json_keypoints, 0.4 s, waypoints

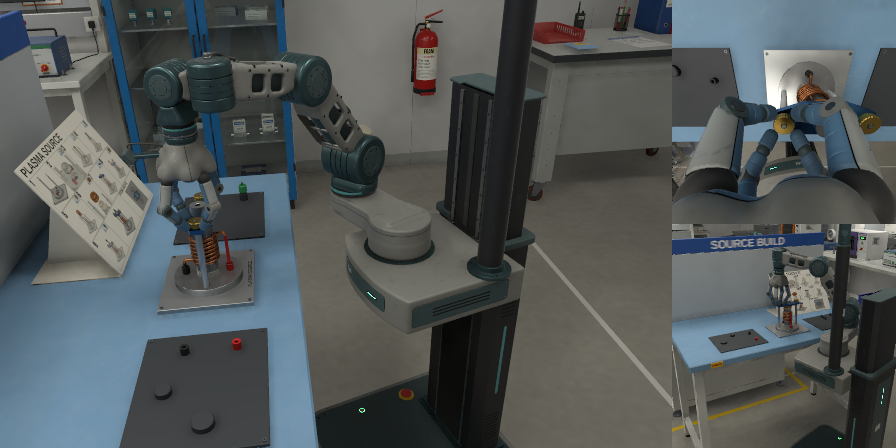R 484 -44 1063, 0 0 -100, -88 -48 0, 32, tips 0 -25 156, 25 0 156, 0 26 157, -25 0 157. Base. Camera 601 934 1552, -34 -81 -47, -92 40 -3
{"arm": {"points": [484.3, -44.1, 1182.6, 507.0, -31.9, 1062.5, 461.2, -56.8, 1062.6], "thumb": [0.0, -25.4, 156.0], "index": [25.4, 0.0, 156.1], "middle": [0.0, 25.7, 156.9], "ring": [-25.4, 0.0, 156.6]}, "base": [0.0, 0.0, 0.000]}

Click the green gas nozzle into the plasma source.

{"arm": {"points": [484.8, -45.4, 1204.3, 508.3, -32.8, 1084.2, 460.7, -58.6, 1084.4], "thumb": [0.0, -27.3, 157.0], "index": [25.4, 0.0, 156.7], "middle": [0.0, 25.3, 156.9], "ring": [-26.2, 0.0, 156.7]}}
